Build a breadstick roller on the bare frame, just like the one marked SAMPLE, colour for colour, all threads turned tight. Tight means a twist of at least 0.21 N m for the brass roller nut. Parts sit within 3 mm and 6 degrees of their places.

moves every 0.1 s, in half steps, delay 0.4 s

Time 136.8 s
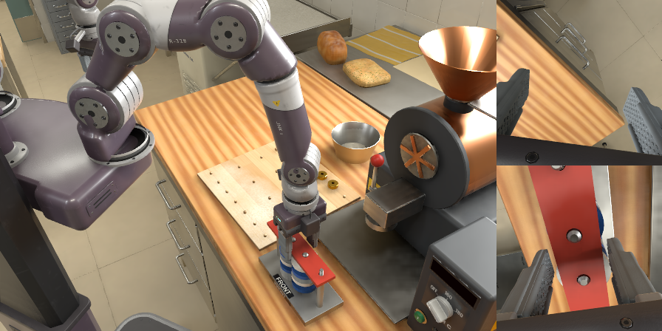C539 R515680401500600500587500549054e489557408 L394636514499600500410499544094e364525483

R540516599502438499500
R538524595502438499481
R535532594503438501500
R536536596502438499500
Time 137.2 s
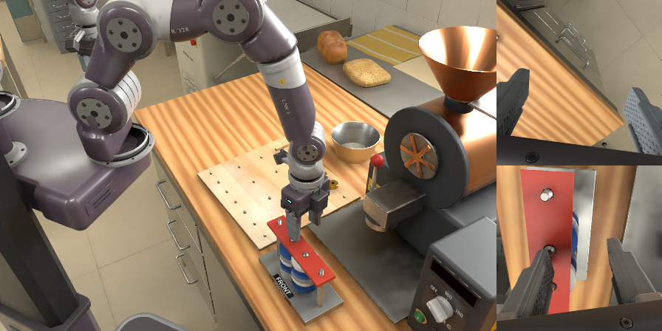C539 R520678413500600499571500570054e490558415 L394636514499600500410499544094e364525483

R535538594502438499500
R535540594502438499500
R536540596504438498500
R537538593504438498500
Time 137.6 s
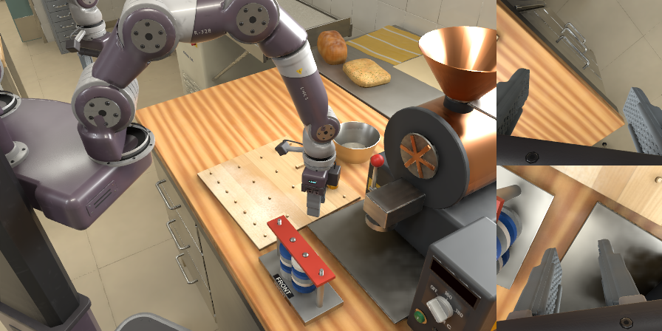C539 R529685437499600499526501597035e496568433 L394636514499600500410499544094e364525483

R536538592502438499500
R535538590502440499500
R529532577504450498500
R520524557504462498500
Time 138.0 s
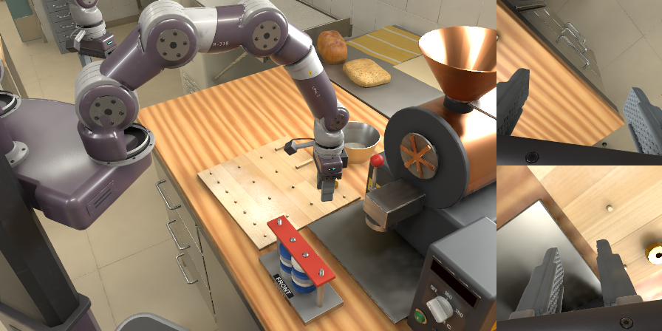C539 R537692455499600499486501599035e498578443 L394636514499600500410499544094e364525483

R511512530502478499500
hold
hold
hold
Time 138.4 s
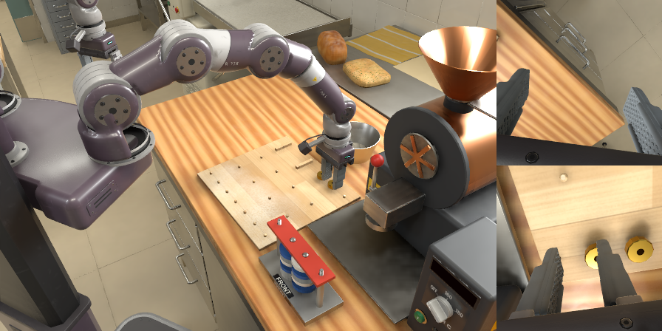C539 R545701475499600499443500582035e499598454 L394636514499600500410499544094e364525483

hold
hold
R496512502
R496526502
